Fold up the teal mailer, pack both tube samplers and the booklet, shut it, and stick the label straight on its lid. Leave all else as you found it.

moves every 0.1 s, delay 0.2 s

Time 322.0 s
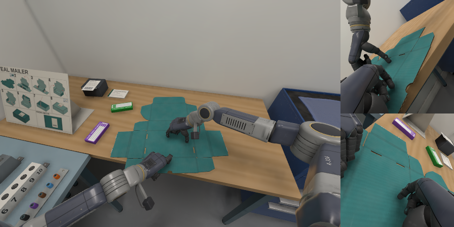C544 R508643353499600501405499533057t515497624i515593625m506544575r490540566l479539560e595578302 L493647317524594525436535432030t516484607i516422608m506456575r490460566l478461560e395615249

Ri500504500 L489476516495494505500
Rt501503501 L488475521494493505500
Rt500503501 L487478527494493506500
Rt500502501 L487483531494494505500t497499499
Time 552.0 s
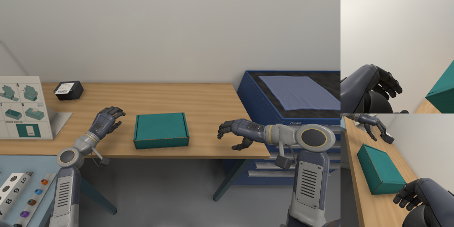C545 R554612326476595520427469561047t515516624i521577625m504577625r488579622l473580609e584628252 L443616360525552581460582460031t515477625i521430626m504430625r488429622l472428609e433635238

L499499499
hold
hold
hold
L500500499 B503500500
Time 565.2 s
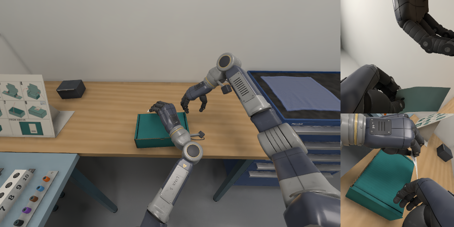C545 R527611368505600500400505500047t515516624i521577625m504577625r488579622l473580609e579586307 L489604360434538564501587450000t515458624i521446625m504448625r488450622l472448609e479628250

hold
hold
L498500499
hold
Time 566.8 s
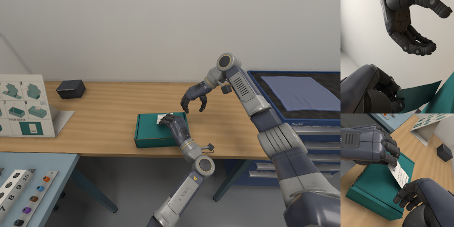C545 R527611368505600500400505500047t515516624i521577625m504577625r488579622l473580609e579586307 L496615352435541564501585447000t514458624i521446625m503448625r488450622l472448609e478629246

L499506496
L500503497
hold
hold
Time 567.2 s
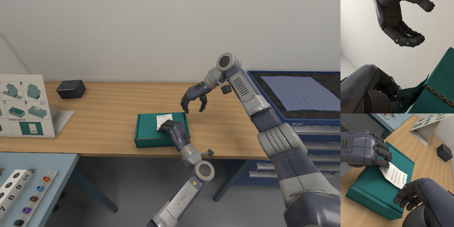C545 R527611368505600500400505500047t515516624i521577625m504577625r488579622l473580609e579586307 L496621350435544562501582443000t514458624i521446625m503448625r488450622l472448609e476630244

hold
hold
hold
L499498499
hold
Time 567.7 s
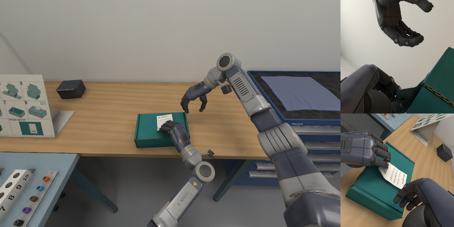C545 R527611368505600500400505500047t515516624i521577625m504577625r488579622l473580609e579586307 L496621350435544562501582443000t514458624i521446625m503448625r488450622l472448609e476630245

hold
hold
R481504500
R464510501
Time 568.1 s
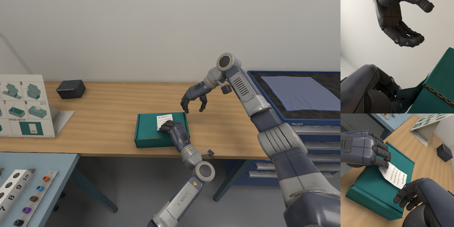C545 R527611368505600500400505500047t515516624i521577625m504577625r488579622l473580609e579586307 L496621350435544562501582443000t514458624i521446625m503448625r488450622l472448609e476630245

R456512501
R457513501500501500500
R461519499
R468523498
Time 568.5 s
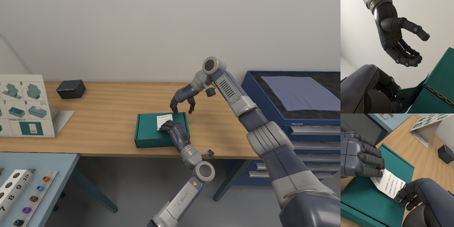C545 R510616369505600500400505500047t515516624i521577625m504577625r488579622l473580609e569587309 L496621350435544562501582443000t514458624i521446625m503448625r488450622l472448609e476630245

R481519498
R493511498
R499506498
R501505499m500502501
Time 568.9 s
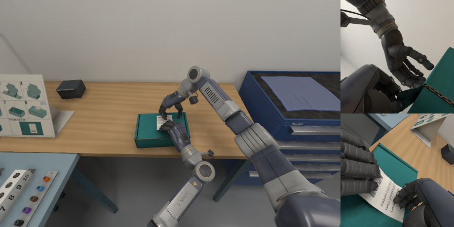C545 R501623369505600500400505501045t515516624i521576625m504576624r488579622l473580609e564590310 L496621350435544562501582443000t514458624i521446625m503449625r488450622l472448609e476630245

Ri500502501m499503502 Lt500493498i499503499m501504498
Ri500503501
Rm499504502 Lt500494498i500502499m501503498
L500499500t500498499i500501499m500501499
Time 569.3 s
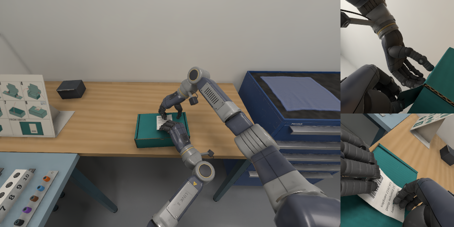C545 R501623369504600500400504501045t515516624i521576625m504576625r488579622l473580609e564590310 L496621350435544562501582443000t514458624i520446625m504448625r488450622l472448609e476630245

Ri500504500m500505501 Lt500501500i501500500m499500500r500499500l500499500
L500498500t500502500i500498500m499498500r500497500l500497500
L499497500t500503500i500497500m500497500r500496500l500496500
Ri500504501m499505502 L499496500t500504500i500495500m500495500r500495500l500495500
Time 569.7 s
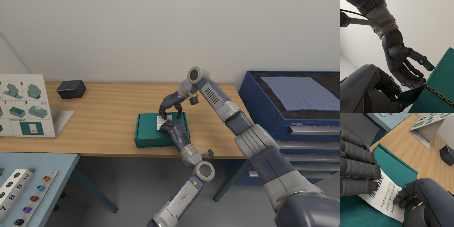C545 R501623369504600500400504501045t515516624i521576625m504576625r488579622l473580609e564591310 L496621350435544562501582443000t514460624i521445625m503448625r488450622l472448609e476630245

Ri500504501m499505502 L499496500t500510500i500493501m500491501r500489500l500490500
Ri500505501m499506502 L500496500t500510500i500495501r500492500l500492500
Lt500509499m501495500r500493500l500493500
Lt499506499m501498500
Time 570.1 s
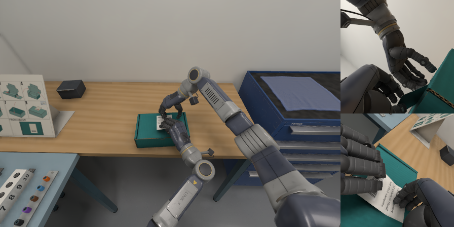C545 R501623369504600500400504501046t515516624i521577625m504577625r488579622l473580609e564591310 L496619350435544562501582443015t516469625i521438625m503439625r488439622l472438609e477630245

Lt499503499
Lt498501500
Ri500505500
Rm500505502 L499499497t497501500i500497500m500498500r500498500l500498500
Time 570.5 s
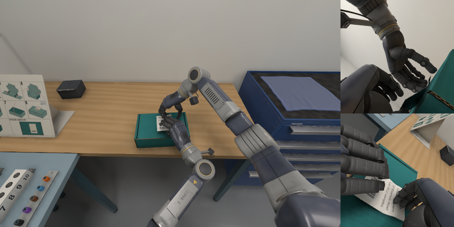C545 R501623369504600500400504500047t515516624i521577626m504578625r488579622l473580609e564591310 L496619351435544562501582443021t517473624i521438625m504437625r488436622l472435609e477630245

Ri500505500 L499496490501499500500
L500493480502499500500i500498500m500498500
L502489470501500500500t495501500
L502487465
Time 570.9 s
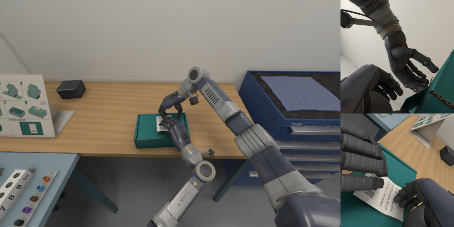C545 R501623369503600500400503500049t515516624i521581625m505578625r488579622l473580609e564591309 L496618347434543562501583444023t518473624i521435625m504435625r488435622l472433609e475630244

Ri499500501m499505502 L502491475499500500500t495499500
Ri499499501 L500498492t501498500
Ri500498500
Ri500497499m499503501
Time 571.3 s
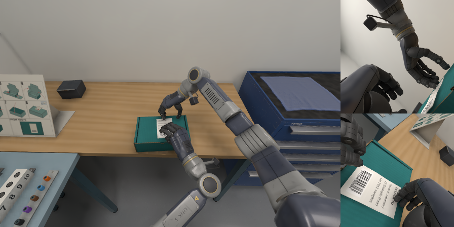C544 R501623369503600501400503501050t515516624i521582626m504579626r488579622l473580609e564591310 L497615338435543562501583444024t513473624i521435625m504435625r488434622l472433609e472632242

Ri500496499
Ri500496500m499503501
Ri500497500
Ri500497500
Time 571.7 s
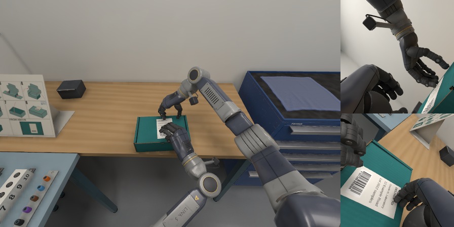C545 R501623369503600501400503500048t515516624i521579625m504578625r488579622l473580609e564591310 L497615338434543562501583444022t515472624i521435625m504435625r488434622l472433609e472632241

Ri500496500
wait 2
R502495500i500496500m500503501e502492503 L490483493
R503485497 L479466486
R501481484500501498500i500499500m500500501 L471459488e489503494
R501486470i500502500m500497499 L470462493
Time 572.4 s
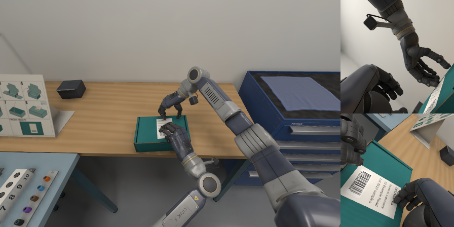C545 R501621369504600500400504501048t515516624i521576625m504581626r488579622l473580609e565588310 L494610336434543562501582443022t515472624i521435625m504435625r488434622l472433609e469633240

R502498464 L481476497
R502508467 L493492499
R501517480
R501521493
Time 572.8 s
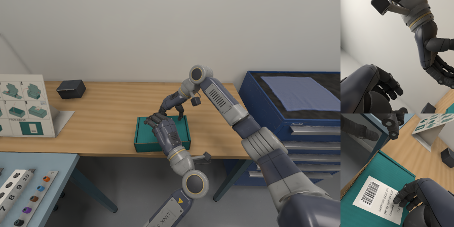C545 R502618357506600500400506502047t515516624i521577625m504578625r488579622l473580609e572596305 L485597334435544562501582443022t515472624i521435625m504435625r488434622l472433609e467633239

R499514498
R500503499
R500493499
R500483498m501501501
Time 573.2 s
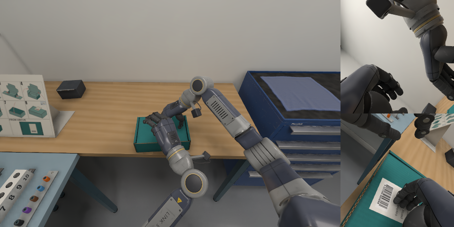C545 R502623354505600500400505502046t515515624i521576625m504577625r488579622l473580609e572599303 L485597334434543562501583444022t515472624i521435625m504435625r488434622l472433609e467633239

R500481490
R500487480500500500500e508501497
R501498476e510507492
R501508478
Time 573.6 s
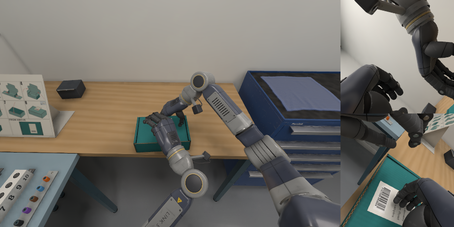C545 R502618352506600500400506501047t515515624i521577625m504578626r488579622l473580609e572597303 L485598334434543562501582443022t515472624i521435625m504435625r488434622l472433609e467633239

R500517486
R499522495
R500515499
hold
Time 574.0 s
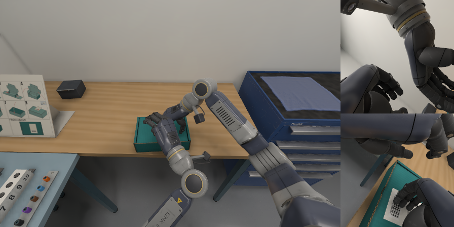C545 R502622344505600500400505502047t515515624i521577625m504578626r488579622l473580609e576604299 L485598334434543562501583444022t515472624i521435625m504435625r488434622l472433609e467633239

hold
R501505500m499501500
Rm499501501
hold
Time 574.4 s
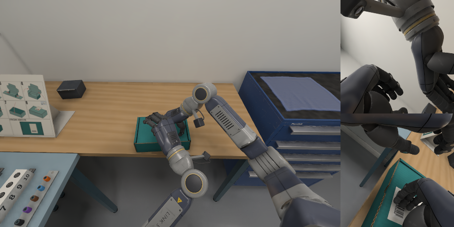C545 R502624344504600500400504502047t515515624i521577625m504577625r488579622l473580609e576604299 L485598334434543562501583444022t515472624i521435625m504435625r488434622l472433609e467633239

R500503500 L496499499t500504500i500495500m500495500r500495500l500495500
R500492500500499498500 L480499497t500513500i500487500m500487500r500487500l500487500
R501478501i501501500 L463500495t500519500i500481500m500481500r500481500l500483500
R509466501500499499500 L454500493l501487500
R520463501 L453499492
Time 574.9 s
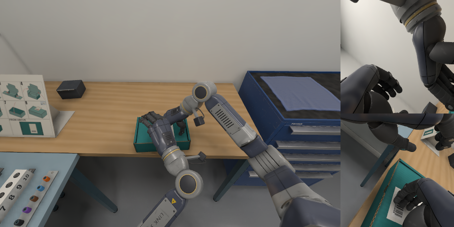C545 R503621344505600500400505501047t515515624i521578625m504578626r488579622l473580609e575603299 L479598333434543562501583444038t515480624i521426626m504426625r488426622l472424610e464634239

R534471503 L454499492l500496499
R544480505e523489496 L455499493i500499500r500499500
R548485506 L455500493
R549486506 L458500493e453491494
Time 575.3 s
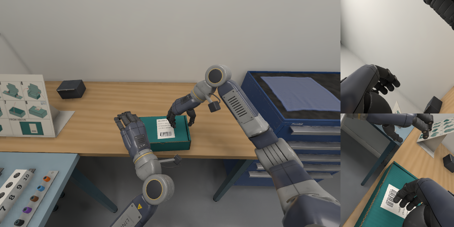C545 R517607346505600500400505500048t515515624i522578625m504578626r488579622l473580609e582596301 L456597330435543562501583444062t515491624i521415626m504415625r488415622l472412609e439635237

R548486505e525486492 L474499495e471492497
R544487505e530478491
R528492503e520483494 L500500499
R510497500
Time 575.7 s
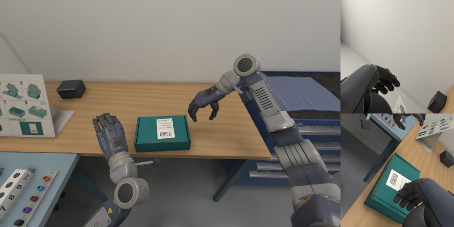C545 R537601349505600500400505500048t515515624i522578625m504578626r488579622l473580609e594590297 L445597328435543562501583444062t515492624i521415626m504415625r488414622l472412609e426633235

hold
hold
hold
hold
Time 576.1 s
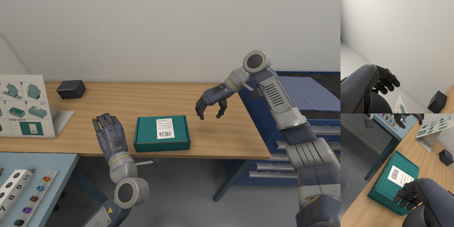C545 R540601349505600500400505500048t515515624i522578625m504578626r488579622l473580609e595588296 L445598328434543562501583444062t515492624i521415626m504415625r488414622l472412609e426633235

L501500498
hold
hold
hold
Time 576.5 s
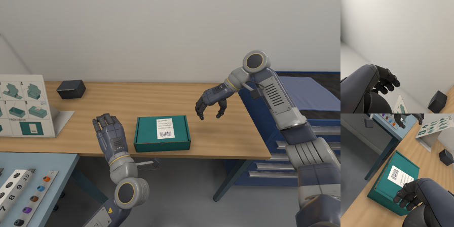C545 R540601349505600500400505500048t515515624i522578625m504578626r488579622l473580609e595588297 L445598328434543562501583444062t515492624i521415626m504415625r488414622l472412609e425633235

hold
hold
hold
hold
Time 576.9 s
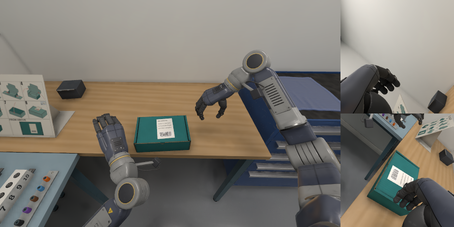C545 R540601349506600500400506500048t515515624i522578625m504578626r488579622l473580609e595588297 L445598328434543562501583444062t515492624i521415626m504415625r488414622l472412609e425633235

hold
hold
hold
hold
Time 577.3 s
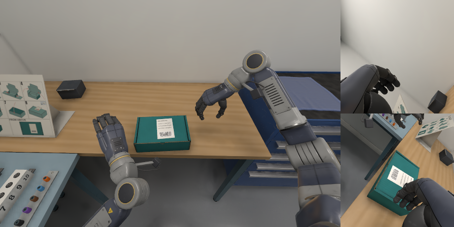C545 R540601349505600500400505500048t515515624i522578625m504578626r488579622l473580609e595588297 L445598328434543562501583444062t515492624i521415626m504415625r488414622l472412609e425633235

done
